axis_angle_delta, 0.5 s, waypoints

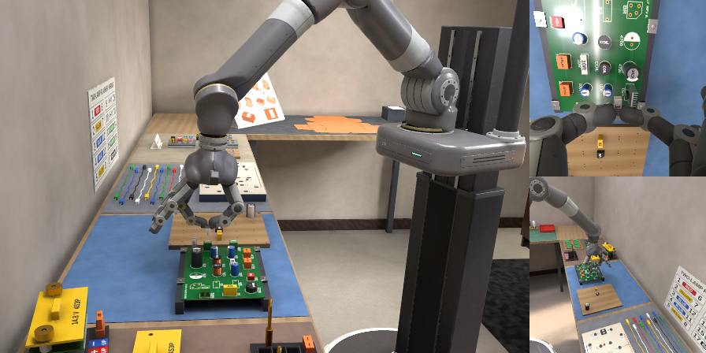R 690 29 95, 5 -2 -100, 94 -34 6, 3, tips 0 -14 158, 30 111 168, 0 12 161, -30 111 168. Base. Camera 1043 994 518, -43 -85 -29, -90 44 3

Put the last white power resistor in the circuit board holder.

position: -0.8 11.4 -1.1; rotation: 0.74 0.61 0.29 0.1; gripper: 0.0; thumb: 0.0 0.3 -0.1; index: 0.0 0.0 0.0; middle: 0.0 -0.4 -0.2; ring: 0.0 0.0 0.0
